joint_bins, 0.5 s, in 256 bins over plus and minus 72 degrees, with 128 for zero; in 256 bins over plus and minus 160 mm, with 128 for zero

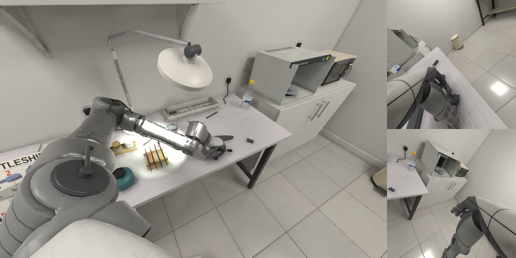R joints 54 68 -25 127 66 -98 58, 603 -302 356, 0 0 -100, 100 0 0, 104, tips 9 -10 133, 25 112 135, 7 113 135, -11 113 131. L joints 48 66 -80 116 33 -38 50, 586 223 7, 0 0 -100, -83 56 0, 18, tips 16 -27 122, 17 -75 123, 7 -47 80, -11 -43 71. Torso joints 670. Base. Head 34 41. Camera 125 48 627, 62 43 -66, 57 -82 0

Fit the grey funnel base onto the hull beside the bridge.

128 128 128 128 128 128 128 255 128 128 128 128 128 128 128 128 128 128 128 128 120 123 135 132 111 107 156 45 128 128 128 128 128 128 128 128 128 128 128 128 128 128 128 128 128 128
